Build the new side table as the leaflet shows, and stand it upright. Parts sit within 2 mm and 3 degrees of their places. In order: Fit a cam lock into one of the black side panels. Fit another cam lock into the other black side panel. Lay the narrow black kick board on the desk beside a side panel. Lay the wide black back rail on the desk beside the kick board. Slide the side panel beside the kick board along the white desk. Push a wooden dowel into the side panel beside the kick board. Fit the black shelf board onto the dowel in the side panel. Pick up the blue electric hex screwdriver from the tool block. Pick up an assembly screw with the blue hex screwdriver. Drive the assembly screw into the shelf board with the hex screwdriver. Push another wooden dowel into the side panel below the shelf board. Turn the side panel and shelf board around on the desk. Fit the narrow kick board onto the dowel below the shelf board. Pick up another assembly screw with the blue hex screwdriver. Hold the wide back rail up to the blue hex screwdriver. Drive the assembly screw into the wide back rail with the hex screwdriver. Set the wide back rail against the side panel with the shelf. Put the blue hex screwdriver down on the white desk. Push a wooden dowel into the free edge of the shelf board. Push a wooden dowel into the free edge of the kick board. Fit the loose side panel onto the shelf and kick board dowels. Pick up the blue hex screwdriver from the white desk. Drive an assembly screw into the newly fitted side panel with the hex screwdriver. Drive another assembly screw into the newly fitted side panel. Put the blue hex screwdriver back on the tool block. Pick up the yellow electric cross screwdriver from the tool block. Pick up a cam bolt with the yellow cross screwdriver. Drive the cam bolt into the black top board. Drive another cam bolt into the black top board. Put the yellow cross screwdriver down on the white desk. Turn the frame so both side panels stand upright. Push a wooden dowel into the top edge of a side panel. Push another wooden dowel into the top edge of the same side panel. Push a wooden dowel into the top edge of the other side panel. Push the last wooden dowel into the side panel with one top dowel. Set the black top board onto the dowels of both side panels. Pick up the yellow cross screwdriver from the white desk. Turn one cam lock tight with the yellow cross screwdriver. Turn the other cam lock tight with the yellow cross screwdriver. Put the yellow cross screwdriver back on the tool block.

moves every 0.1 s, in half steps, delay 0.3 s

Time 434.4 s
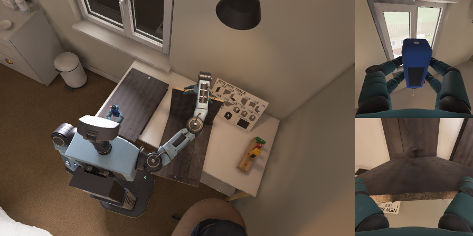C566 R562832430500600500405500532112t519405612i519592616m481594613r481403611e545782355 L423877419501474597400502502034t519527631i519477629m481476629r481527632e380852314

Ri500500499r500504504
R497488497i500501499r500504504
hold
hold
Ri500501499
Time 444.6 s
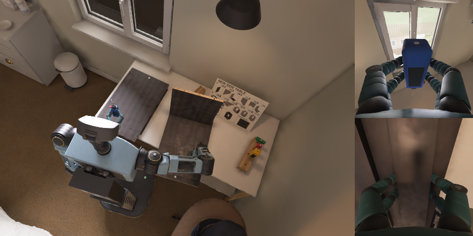C566 R571923350500600500598500479060t519462630i519538631m481538631r481462631e561803310 L423877418501474597400502502034t518527631i519477629m481476629r481527632e380852314

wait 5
R497490500
R497482500503498500500
R497470500
R497462497
R496448498
R497440497
R499436498
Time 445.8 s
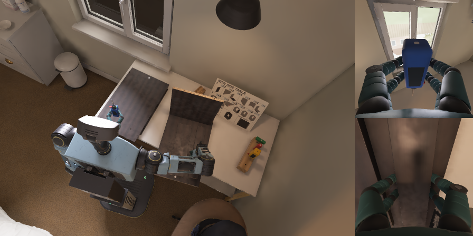C566 R571921350500600500598500480059t519462630i519538631m481538631r481462631e561802309 L423877419501474597400502502034t518527631i519477629m481476629r481527632e380852314

R499442498
R499460498
hold
hold
hold
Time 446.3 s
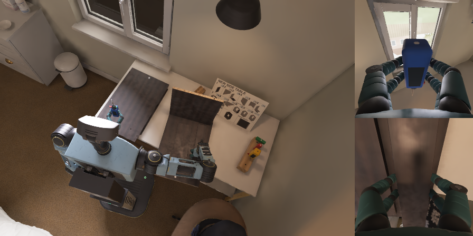C566 R570910350500600500598500480059t519462630i519538631m481538631r481462631e561797300 L423877418501474597400502502034t518527631i519477629m481476629r481527632e380852314

R496476495 L493486519503506497500
R494452490 L485472541506512498500
R492422481 L474452569507518496500
R489402475 L464440585509522498500
R488386471 L456426597507524499500
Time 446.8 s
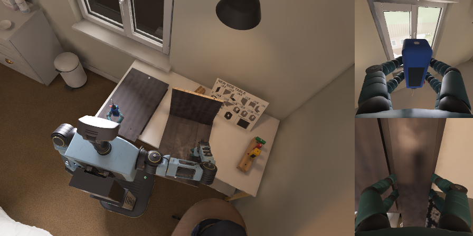C566 R570906350500600500598500480059t519462630i519538631m481538631r481462631e561796298 L423876420502473596400502503034t518527631i519477629m481476629r481527632e380853314

R489378468 L449420601506522500500
R489374465 L442412599503520503500
R488372463 L436410595501516504500
R487372459 L430406588498510507500
R484374456e449482430 L423406580497506505500
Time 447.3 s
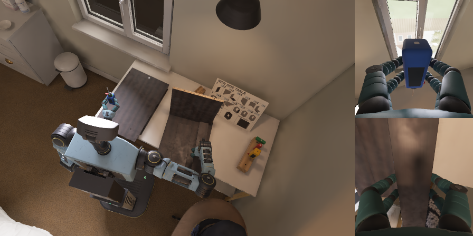C566 R569886345500600501598500480059t519462630i519538631m481538631r481462631e557790283 L415863438516469594402503518034t518527631i519477629m481476629r481527632e370855323

R483376452e444486430 L417404572495500504500
R482380447e443490438 L412402563495496504500
R481390443e441492442 L407400554495490504500
R480404441e442492449 L404398547494486502500
R481426443e446494457 L402398538496482501500
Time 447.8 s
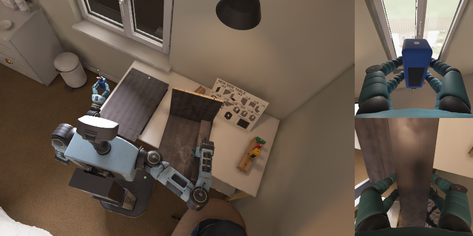C566 R566860337501600501598500480059t519462630i519538631m481538631r481462631e546785266 L401845456523471593403499524034t518527631i519477629m481476629r481527632e361855333

R483446452e452496462 L399400529497480497500
R487468466 L403404518499478496500
L408410512500476494500
L423424505500478494500e578506537
L439440502500482494500e565504534
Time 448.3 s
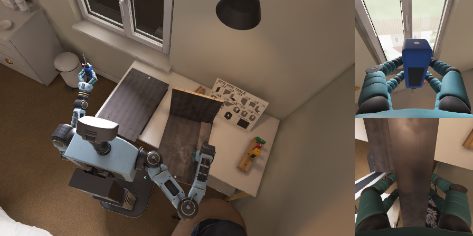C566 R563843326501600501598500480059t519462630i519538631m481538631r481462631e534783255 L382825465514474596401499515034t518527631i519477629m481476629r481527632e367858338

L460464499e545502522
Le524500514
L490492498
hold
hold
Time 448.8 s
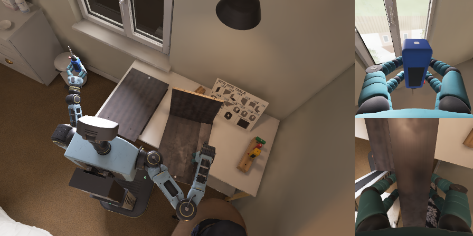C566 R563843325500600500598500480059t519462630i519538631m481538631r481462631e533783254 L369812466502474597400502503034t518527631i519477629m481476629r481527632e379858344

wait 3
L495498497
R499496496
hold
hold
R499498498
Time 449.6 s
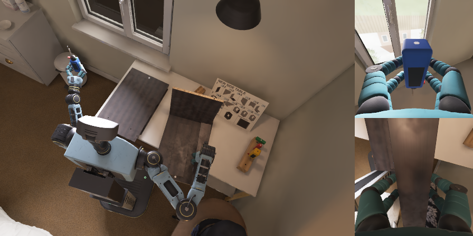C566 R563843325500600500598500480059t519462630i519538631m481538631r481462631e533783254 L368812466501474597400502502034t518527631i519477629m481476629r481527632e381858345

hold
hold
B501498501
B504491503
B508480506
B512469509
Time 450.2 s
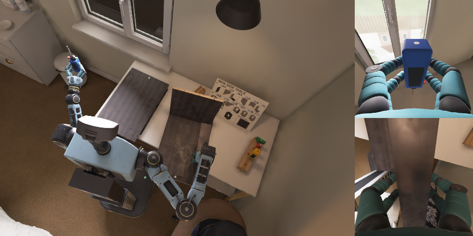C566 R563843324500600500598500480059t519462630i519538631m481538631r481462631e533783254 L368812466501474597400502502034t518527631i519477629m481476629r481527632e380858345

B516459511
B520451514
B522444516
B524440517
B525438518
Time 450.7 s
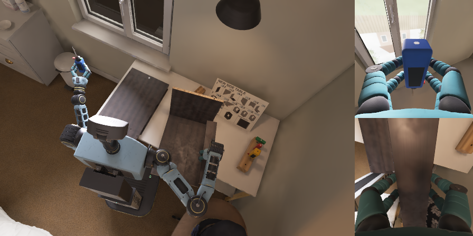C566 R577842329500600500599500483059t519462630i519538631m481538631r481462631e546783258 L378812466499474597400502499034t518527631i519477629m481476629r481527632e392858345

B526437518
B525439518
B524442517
R496496498502500499500 B521448515
B518455513
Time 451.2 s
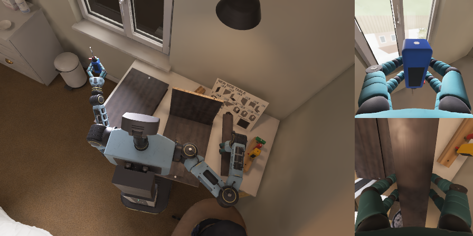C566 R609843343500600500599500489059t519462630i519538631m481538631r481462631e582783269 L402812466493474596400502493034t518527631i519477629m481476629r481527632e422858346

B514464511
B511473508
B506484504
hold
hold
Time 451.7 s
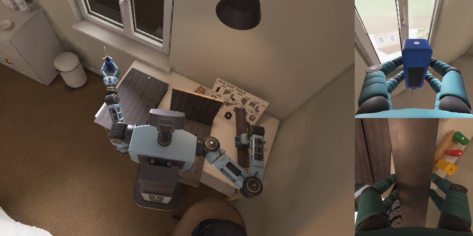C566 R633843354500600500600500494059t519462630i519538631m481538631r481462631e610783279 L420812468488474596401502488034t518527631i519477629m481476629r481527632e447858349

hold
hold
hold
hold
R499502498 L499502498
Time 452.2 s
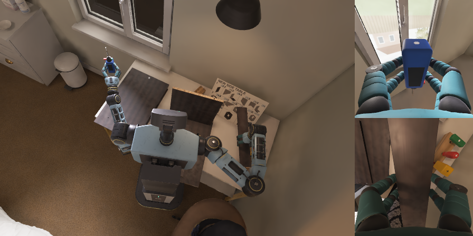C566 R634842355500600501600500494059t519462630i519538631m481538631r481462631e615783281 L421812467488474596401502488034t518527631i519477629m481476629r481527632e451858349

R495508497e500512500 L495512497e500512500
R495520497e500526500 L495524497e500526500
R497536497e500542500 L497538497e501542502
R499550498e500550500 L499550498e500550500
R500562497e500554500 L499562498e495554494
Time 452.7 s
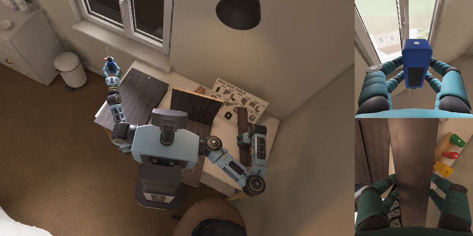C566 R635844355500600500600500494059t519462630i519538631m481538631r481462631e615783281 L422813468488474596401502488034t518527631i519477629m481476629r481527632e451859349

R499562498e500554500 L497562497e495554494
R497556497e500554500 L497558497e496554495
R497552497e500554500 L497554497e499554498
R497552497e499554498 L497554497e500554500
R499550498e499554498 L497552497e501554502
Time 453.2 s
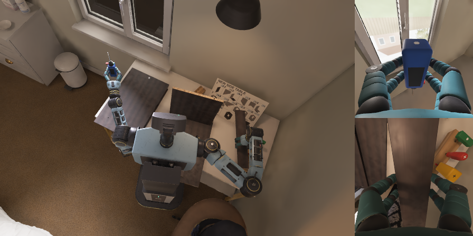C566 R635855355500600500600500494059t519462630i519538631m481538631r481462631e615793281 L422824468488474596401502488034t518527631i519477629m481476629r481527632e451868349

R499550498e500554500 L499552498e501554502
R499548498e500554500 L497550500e500554503
R497550497e500554500 L497552500e500554503
R497548497e499556498 L497550497e501554502
R497550497e499556498 L497552497e501554502
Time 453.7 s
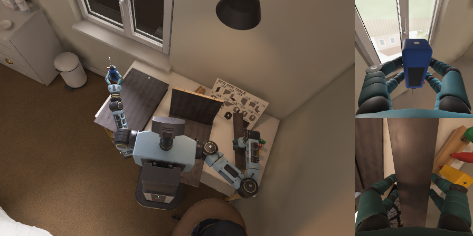C566 R635866355500600500600500494059t519462630i519538631m481538631r481462631e615804281 L422835468488474596401502488034t518527631i519477629m481476629r481527632e450879348

R499550498e500556500 L497552497e501554502
R499552498e500554500 L499552498e501554502
R499552498e500554500 L499552498e500554500
R499550498e500554500 L499550498e501554502
R499550498e500554500 L497550497e500554500
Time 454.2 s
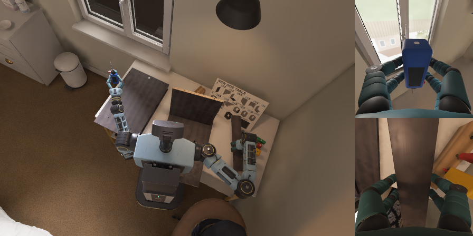C566 R635877355500600500600500494059t519462630i519538631m481538631r481462631e615815281 L422846468488474596401502488034t518527631i519477629m481476629r481527632e450890348

R499550498e500554500 L497552497e500554500
R497550497e499554498 L497550497e501554502
R497544497e499554498 L499544498e505554506
R497532497e499550498 L499534498e508550509
R499518498e499534498 L499520498e506534508
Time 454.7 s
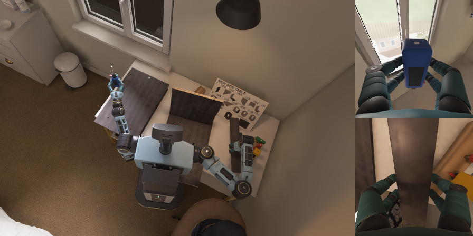C566 R635888355500600500600500494059t519462630i519538631m481538631r481462631e615826281 L422857468488474596401502488034t518527631i519477629m481476629r481527632e450901348

hold
hold
hold
R504476492501500502500
R511452485503502503500
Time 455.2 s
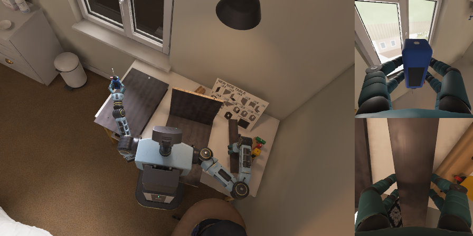C566 R635894355500600500600500494059t519462630i519538631m481538631r481462631e615835281 L422863468488474596401502488034t518527631i519477629m481476629r481527632e451910350

R520420478504502505500
R527398470505504506500e488504489
R531382469505504509500e496502495
R535372470506504510500e506494508
R538368474506504510500t500541486e510476512
R539366478506504510500e511452519
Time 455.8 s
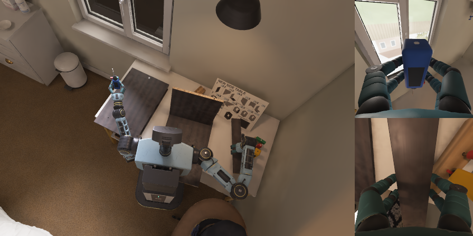C566 R638883353498600502600502493059t519462630i519538631m481538631r481462631e613834280 L422863468488474596401502488034t518527631i519477629m481476629r481527632e451910350

R540366485509504511500e511434525
R540366492510504512500e510422534
R542366504514504514500e510412544
R545370517516502516500e513412557
R546376537520500517500e518414571
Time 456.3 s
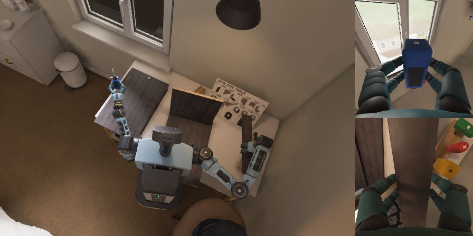C566 R646857348491599506599510490059t519462630i519538631m481538631r481462631e615829282 L422863468488474596401502488034t518527631i519477629m481476629r481527632e451910350

R546386555525500518500e523424583
R543406579532498520500e530442592
R538426598536494522500e538468596
R528456615541490521500e545496591
R519482622542488519500e548520579
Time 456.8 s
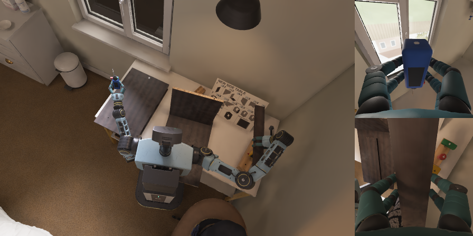C566 R655831352479596517597523491059t519462630i519538631m481538631r481462631e618811294 L422863468488474596401502488034t518527631i519477629m481476629r481527632e451910350

R508508624544486518500e547544562
R499526621544482515500
R491540617544480515500
R484548612544480512500
R478556605543478514500
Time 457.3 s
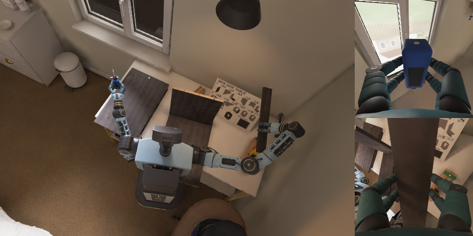C566 R660822376463585539592538506059t519462630i519538631m481538631r481462631e626810312 L422863468488474596401502488034t518527631i519477629m481476629r481527632e451910350

R473560598543476511500
R468564592542476512500e524572532
R464568588542474512500e518568534
R460570580542474512500e515560534
R457572573540472511500e512562537
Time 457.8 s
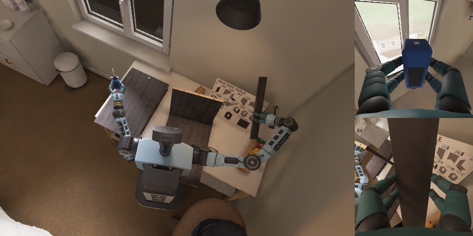C566 R657832399448566554586541531059t519462630i519538631m481538631r481462631e634823320 L422863468488474596401502488034t518527631i519477629m481476629r481527632e451910350

R453570565539472512500e508560538
R449570561539472512500
R447570552537472513500
R445570546536470512500
R443568538536470512500
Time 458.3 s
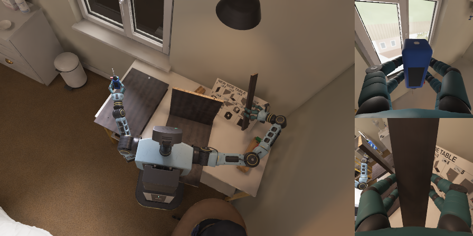C566 R649845415433546558574535558059t519462630i519538631m481538631r481462631e637836327 L422863468488474596401502488034t518527631i519477629m481476629r481527632e451910350

R439566533536470512500e487584553
R434564524534470513500e483584551
R433562517534468513500
R430558509533468514500i501440463m501440463r501561465
R429556505532468513500
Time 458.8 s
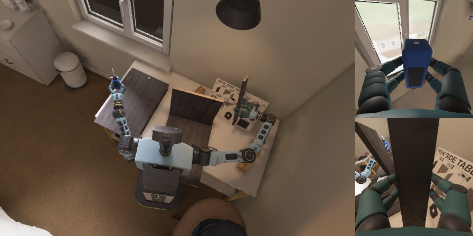C566 R638859425418525551556523579059t519462630i519538631m481538631r481462631e636850336 L422863468488474596401502488034t518527631i519477629m481476629r481527632e451910349

R432550500529470512500
R438544497525474511500
R443536498519480507500
R447530502512488505500
R450526506
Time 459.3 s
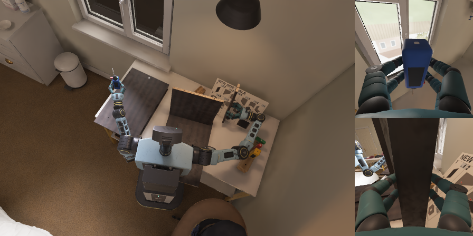C566 R624872427407506535535507593059t519462630i519538631m481537631r481462631e631865345 L422863468488474596401502488034t518527631i519477629m481476629r481527632e451910349

R453522506
R467514504
hold
hold
hold
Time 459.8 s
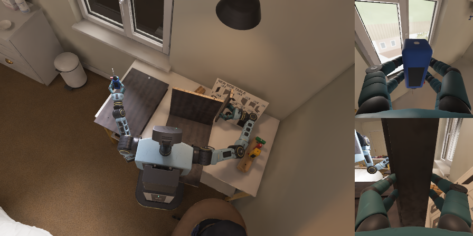C566 R613879428404499527527500596059t519462630i519538631m481537631r481462631e628871347 L422863468488474596401502488034t518527631i519477629m481476629r481527632e451910349

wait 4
R497498497500498500500
hold
R495498494
R488498489
R485500482
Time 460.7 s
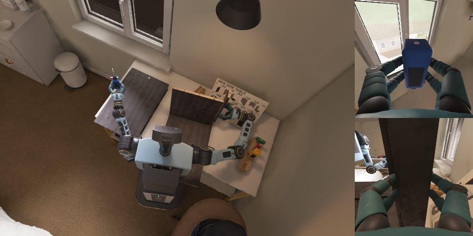C566 R611880428403500526526500597059t519462630i519538631m481537631r481462631e628872347 L422863468488474596401502488034t518527631i519477629m481476629r481527632e451910349

R481500477e502508472
R481502477502500499500e500510472
R480502480e496514477
R484504484e494514487
R488504492e492516496
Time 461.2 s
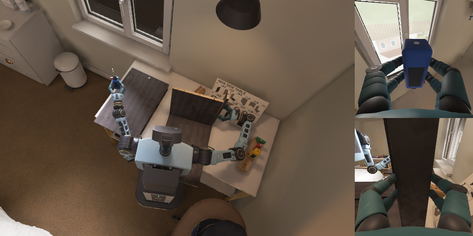C566 R609880426403500526526500597059t519462630i519538631m481537631r481462631e628872344 L422863468488474596401502488034t518527631i519477629m481476629r481527632e451910349

R492504496e491514502
R493502498
hold
hold
hold
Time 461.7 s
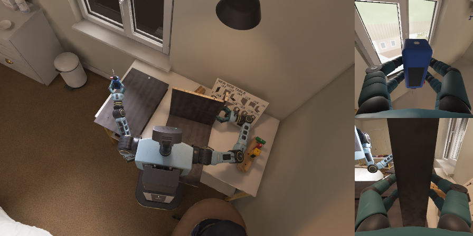C566 R607881424403500526526500597059t519462630i519538631m481537631r481462631e627875341 L422863468488474596401502488034t518527631i519477629m481476629r481527632e451910349

R494500500
hold
R494502500t499541486i501440463m501440463r501561464
Ri501440463m501440463r501561464
Ri501440463m501440463r501561464
R493500498i501440463m501440463r501561464
R493500498i501440463m501440463r501561464
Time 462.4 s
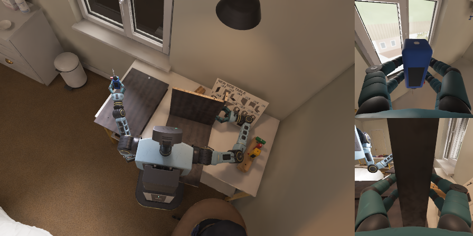C566 R607882424403500526526500597059t518462630i519537631m481537631r481462631e627876341 L422863468488474596401502488034t518527631i519477629m481476629r481527632e451910349

R493502498i501440463m501440463r501561464
Ri501440463m501440463r501561464
Ri501440463m501440463r501561464
R494500500i501440463m501440463r501561464
R494500500i501440463m501440463r501561464
R494500500
